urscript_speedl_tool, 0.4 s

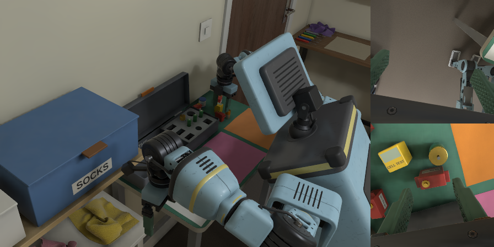R 208 892 1376, 0 100 0, 74 0 -67, 54. L -20 734 624, 0 100 0, 44 0 90, 110. Base. Camera 966, 3 59 81, 100 -6 0

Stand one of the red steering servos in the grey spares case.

speedl(in_tool([0.001, 0.000, 0.020, 0.00, 0.00, 0.00]), a=5) # right
rq_move(130) # right
speedl(in_tool([0.000, 0.000, 0.000, 0.00, 0.00, 0.00]), a=5) # left
rq_move(0) # left
set_base([0.000, 0.000, 0.000])
